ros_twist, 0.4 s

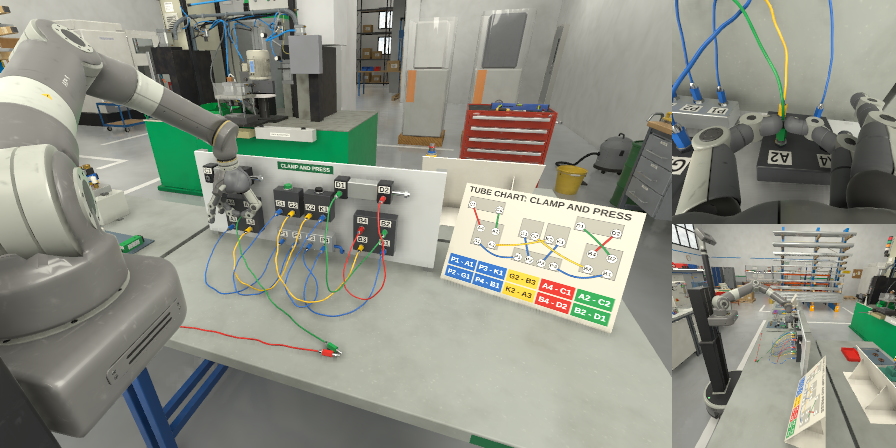R 724 137 931, 12 -1 -99, 6 100 0, 2, tips 0 -15 159, 30 95 176, 0 11 160, -30 95 176. Base. Camera -166 -378 1392, 87 19 -45, 21 -98 -2

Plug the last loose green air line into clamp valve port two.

twist: {linear: {x: 0.026, y: -0.004, z: 0.009}, angular: {x: 0.00, y: 0.00, z: 0.00}}
gripper: {position: 0.000}
thumb: {thumb_x: 0.000, thumb_y: 0.000, thumb_z: 0.000}
index: {index_x: 0.000, index_y: 0.000, index_z: 0.000}
middle: {middle_x: 0.000, middle_y: 0.000, middle_z: 0.000}
ring: {ring_x: 0.000, ring_y: 0.000, ring_z: 0.000}
cmd_vel: {linear: {x: 0.000, y: 0.000}, angular: {z: 0.000}}
